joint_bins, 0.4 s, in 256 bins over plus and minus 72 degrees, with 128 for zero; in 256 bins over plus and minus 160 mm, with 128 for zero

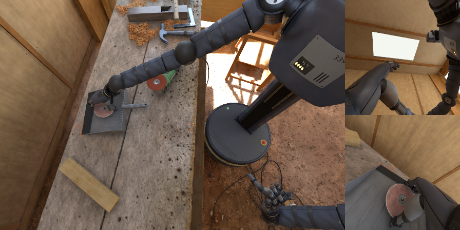R joints 50 26 -10 29 9 -40 29, 713 -525 21, 13 0 -99, 78 -62 10, 96, tips 16 -10 124, 21 104 124, 4 100 125, -13 96 122, -28 99 105. L joints 40 40 -90 63 34 108 45, 418 161 166, -4 -96 26, -9 -26 -96, 96, tips 15 26 115, 21 -120 116, 4 -120 117, -12 -120 113, -28 -117 93. Torso joints 721. Camera 659 -17 793, -23 -31 -92, -77 63 -1

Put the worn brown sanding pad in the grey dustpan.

128 128 128 128 128 128 128 255 128 110 125 128 139 125 128 137 128 128 132 128 128 130 127 128 128 128 128 128 128 128 255 128 128 128 128 128 128 128 128 128 128 128 128 128 128 128 128
